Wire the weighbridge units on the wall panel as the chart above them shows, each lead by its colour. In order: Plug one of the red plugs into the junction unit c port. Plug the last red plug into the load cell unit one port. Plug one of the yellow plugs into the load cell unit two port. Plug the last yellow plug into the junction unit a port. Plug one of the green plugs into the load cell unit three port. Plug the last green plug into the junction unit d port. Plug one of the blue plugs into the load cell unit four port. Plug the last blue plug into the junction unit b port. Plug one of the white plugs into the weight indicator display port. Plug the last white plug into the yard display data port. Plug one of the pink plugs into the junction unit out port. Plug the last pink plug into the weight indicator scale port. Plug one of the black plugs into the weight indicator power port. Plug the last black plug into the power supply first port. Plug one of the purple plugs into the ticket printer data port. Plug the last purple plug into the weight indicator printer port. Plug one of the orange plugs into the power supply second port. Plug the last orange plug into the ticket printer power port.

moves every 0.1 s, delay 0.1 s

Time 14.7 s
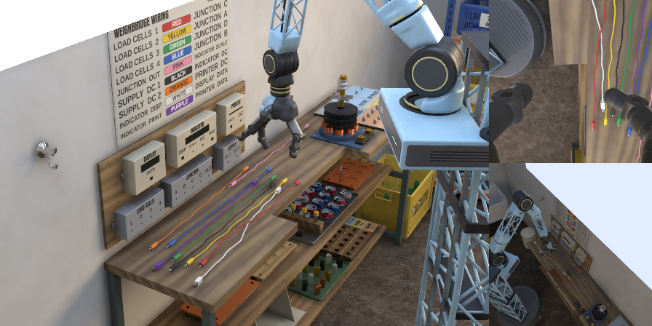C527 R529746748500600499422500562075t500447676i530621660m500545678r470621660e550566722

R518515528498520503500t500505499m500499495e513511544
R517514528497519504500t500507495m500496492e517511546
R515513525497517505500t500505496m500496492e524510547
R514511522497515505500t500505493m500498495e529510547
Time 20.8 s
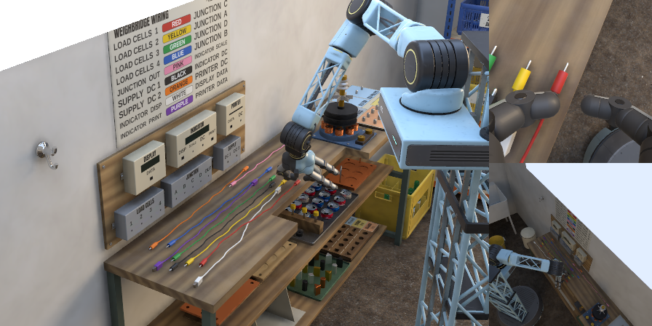C527 R553808812512584553598498480020t500477658i530625657m500520660r470624658e602656809

R494505507500495500500
R492509509500493500500t500499500m500501500
R492511507500493500500
R495511505500495501500
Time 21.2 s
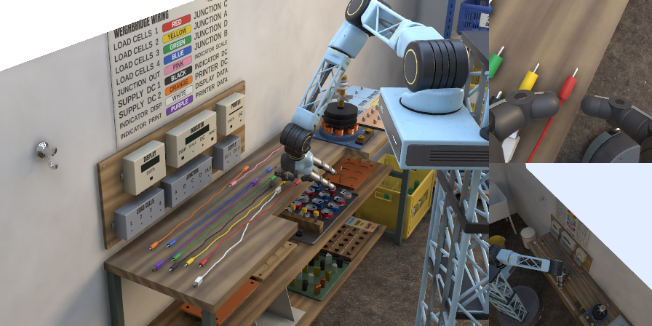C527 R550810815509584554599498487020t500477658i530625657m500521660r470624658e601657809

R498510502
R500508500e502510500
Re501506500
hold
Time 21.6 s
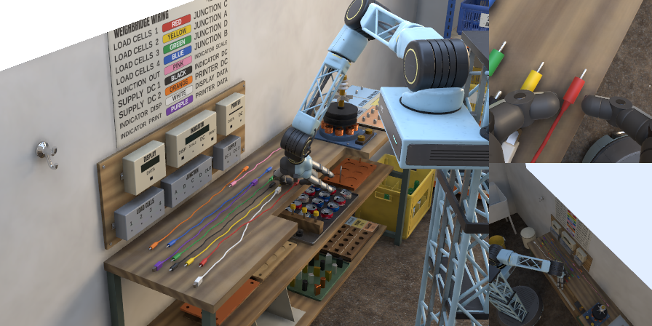C527 R549814816507584554600499490021t500477658i530625657m500521660r470624658e600660809

hold
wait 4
R501500500
hold
hold
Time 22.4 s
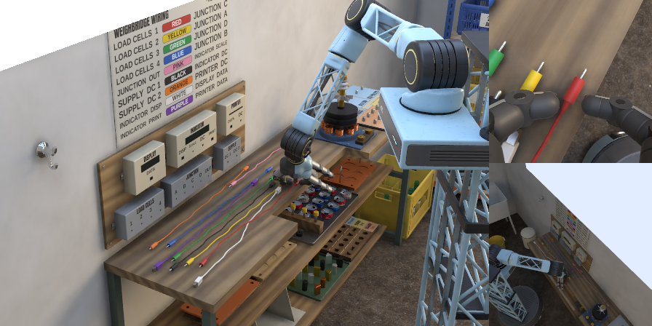C527 R549814816506584554600499490021t500477658i530625657m500521660r470624658e601660809

R500500500
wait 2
Rt500504500m500497500
Rt500505500m500495500
Rt500505500
Rt500504500m500495500
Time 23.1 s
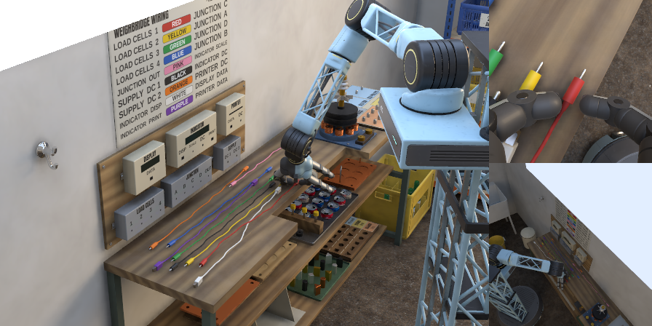C527 R549814816506584554600499490015t500480658i530625657m500518660r470624658e601661809

Rt500503500m500495500
Rt500503500m500495500
Rt500504500m500495500
Rt500504500m500495500
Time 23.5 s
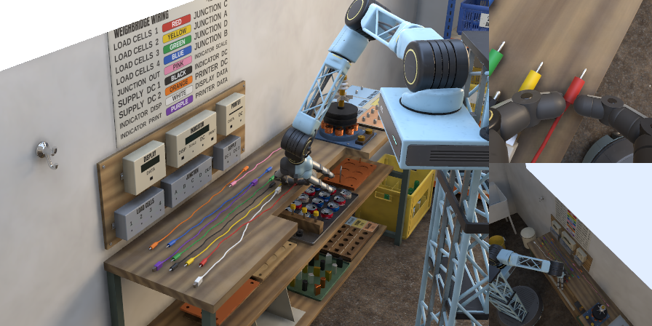C527 R549814816506584554600499490007t500483658i530625657m500513660r470624658e601661809

Rt500502498i500498502m500495497r500499500
Ri500495504r500498502
Rt500504497i500493505m500495497r500498502
Ri500494505m500496499
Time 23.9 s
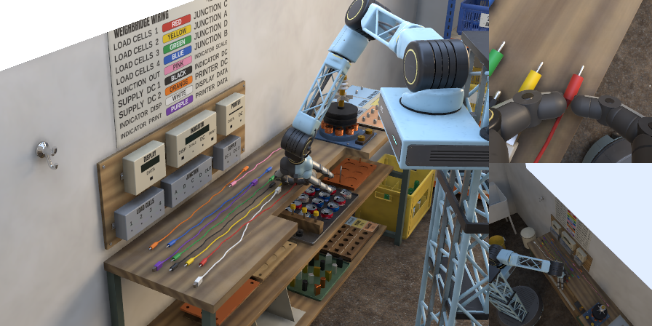C527 R549814816506584554600499490004t500484658i530622660m500510658r470620661e601660809

Ri500496504r500499501
hold
Rt500505498i500495503m500495499r500497502
Rt500505497i500500499
